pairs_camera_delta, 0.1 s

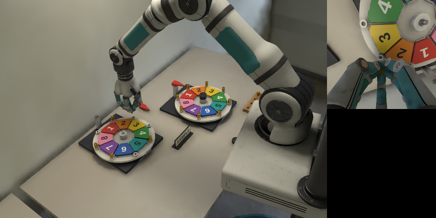R -131 -6 1301, 7 77 63, -89 -23 39, 6, tips 0 -10 145, 10 -3 146, 6 10 146, -7 9 145, -11 -3 146. Base. Camera 912, -7 -77 -63

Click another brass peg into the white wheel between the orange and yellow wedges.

position x=+1 y=+3 z=+1 grip=+13 thumb thumb_x=+0 thumb_y=+23 thumb_z=-17 index index_x=-32 index_y=+9 index_z=-27 middle middle_x=-18 middle_y=-28 middle_z=-26 ring ring_x=+19 ring_y=-26 ring_z=-26 little little_x=+31 little_y=+12 little_z=-27 | base forward=+0 left=+0 turn_left=+0.0
